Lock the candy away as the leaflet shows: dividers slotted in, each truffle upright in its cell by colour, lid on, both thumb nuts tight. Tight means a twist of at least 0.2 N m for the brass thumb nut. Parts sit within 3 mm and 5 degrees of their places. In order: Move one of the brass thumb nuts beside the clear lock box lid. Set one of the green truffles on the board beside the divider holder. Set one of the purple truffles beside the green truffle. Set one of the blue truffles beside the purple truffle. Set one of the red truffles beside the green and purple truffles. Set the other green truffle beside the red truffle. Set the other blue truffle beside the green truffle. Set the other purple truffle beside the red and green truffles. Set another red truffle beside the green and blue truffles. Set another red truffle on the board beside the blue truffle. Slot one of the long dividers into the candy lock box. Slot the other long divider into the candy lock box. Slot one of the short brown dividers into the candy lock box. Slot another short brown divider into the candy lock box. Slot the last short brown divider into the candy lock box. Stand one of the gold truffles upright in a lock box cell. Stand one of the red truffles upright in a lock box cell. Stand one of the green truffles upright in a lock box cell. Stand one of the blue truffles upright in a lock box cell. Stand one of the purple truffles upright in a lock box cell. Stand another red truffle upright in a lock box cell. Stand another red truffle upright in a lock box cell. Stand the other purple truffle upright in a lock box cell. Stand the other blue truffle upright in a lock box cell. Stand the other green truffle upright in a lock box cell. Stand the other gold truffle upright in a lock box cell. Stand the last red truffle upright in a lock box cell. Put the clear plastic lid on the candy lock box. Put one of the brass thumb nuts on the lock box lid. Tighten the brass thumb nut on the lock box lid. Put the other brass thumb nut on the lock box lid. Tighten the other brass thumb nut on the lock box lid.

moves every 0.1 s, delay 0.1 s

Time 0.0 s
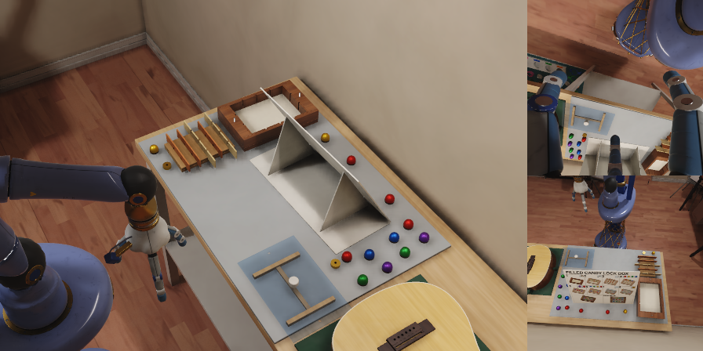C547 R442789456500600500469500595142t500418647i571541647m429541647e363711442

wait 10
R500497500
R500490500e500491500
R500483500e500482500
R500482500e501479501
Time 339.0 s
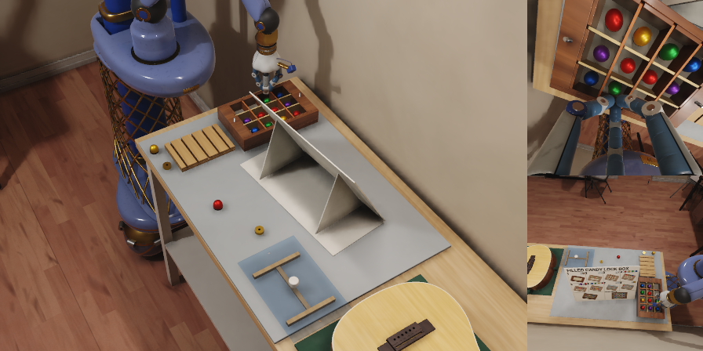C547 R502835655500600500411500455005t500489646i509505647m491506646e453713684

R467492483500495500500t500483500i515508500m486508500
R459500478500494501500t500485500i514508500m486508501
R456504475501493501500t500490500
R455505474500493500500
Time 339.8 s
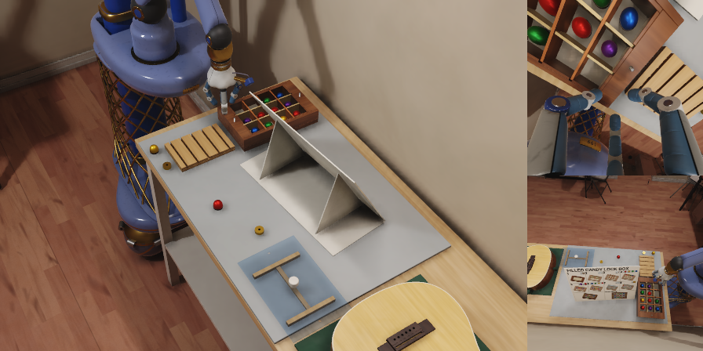C547 R468836636500600501420501439044t500470646i525515646m474515647e439708676

R455506475499492501500
R455507475499493501500
R454507475500493500500
R455506475500493500500
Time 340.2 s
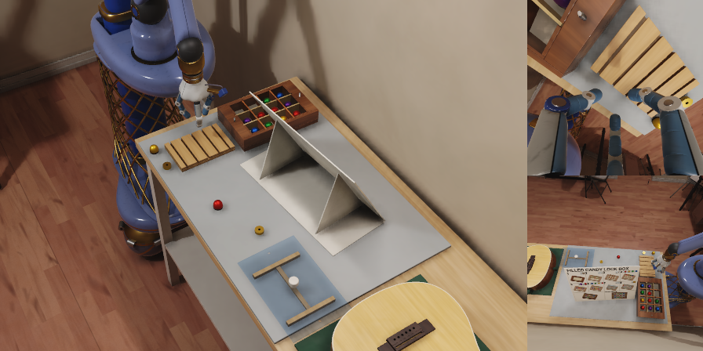C547 R448839625500600501428501431044t500470646i526515647m474515647e433709670

R455505475500493501500
R456506476499492501500
R458506477499493501500e481506481
R462505479500494501500e482506482
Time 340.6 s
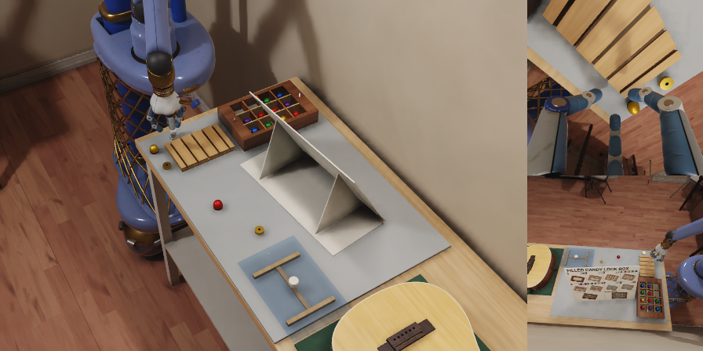C547 R428842613500600501436501423044t500470646i526515647m474515647e426711661

R472503484500495500500
R482502490499497500500
R491501496
hold
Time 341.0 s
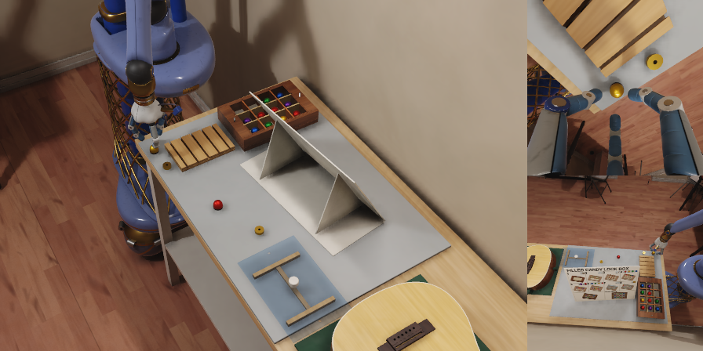C547 R417843607500600500441501419044t500470646i526515647m474515647e420713654

hold
hold
hold
R501510498t500505500i496498500m505497500
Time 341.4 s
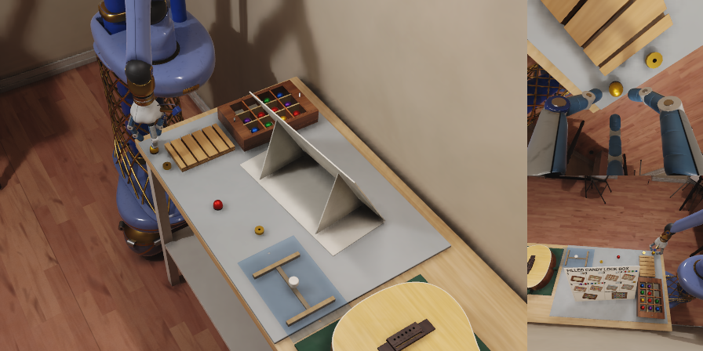C547 R417843607500600500441500419044t500470646i526515647m474515647e420713654

R501520497
R501520498i496498500
R500514500t500505500i496498500m505497500
R500507500t500505500i496498500m505497500
